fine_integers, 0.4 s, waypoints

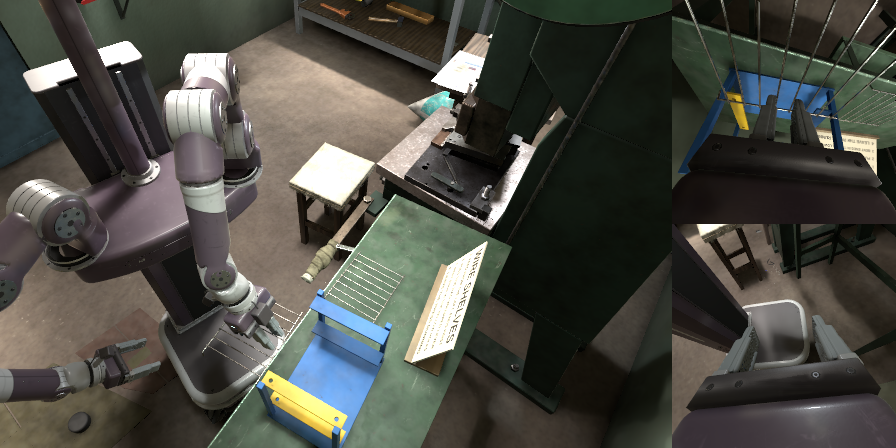R 154 -205 661, -4 82 -57, 100 4 0, 75. L 429 55 920, 39 17 -90, -41 91 -1, 24. Base. Camera 801 -64 1786, -49 38 -79, 61 79 1
15445,-20532,66111,-16019,-16742,-8315,7520,42861,5492,92043,-5722,26461,1136,2362,0,0,0

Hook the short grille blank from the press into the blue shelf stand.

15435,-20518,66102,-16034,-16750,-8293,7520,55081,11594,91743,-5781,26449,1347,0,21,-5,3
